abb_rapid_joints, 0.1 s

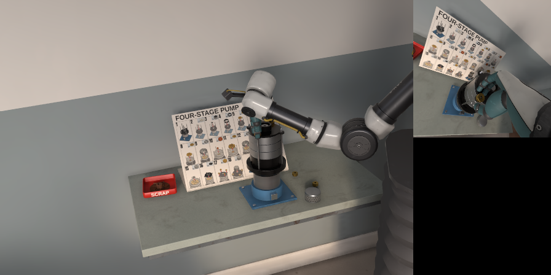R joints 32 -2 83 -38 -102 64, 523 -315 280, 0 0 -100, 25 -97 0, 27, tips 14 25 124, 24 68 126, 6 66 124, -10 41 58, -22 40 53. Torso joints 447. Base. Camera 247 947 880, 31 -85 -43, -95 -30 -9
MoveAbsJ [31.6,-2.1,83.3,-38.4,-101.8,64.2], vmax, fine, tool0;
g_MoveTo 27.0;
Set_thumb [14.3,24.8,124.4];
Set_index [24.4,67.8,125.7];
Set_middle [5.6,65.6,124.4];
Set_ring [-9.8,40.6,57.9];
Set_little [-22.0,40.3,53.1];
Set_torso [447.3];
Set_base [0.0,0.0,0.0];

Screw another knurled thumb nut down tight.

MoveAbsJ [25.1,2.1,95.7,-24.0,-93.3,39.2], vmax, fine, tool0;
g_MoveTo 28.9;
Set_thumb [14.6,25.3,124.4];
Set_index [24.5,68.7,125.7];
Set_middle [6.3,70.6,125.4];
Set_ring [-9.9,40.4,63.4];
Set_little [-21.0,39.0,56.9];
Set_base [-0.2,-0.1,0.0];
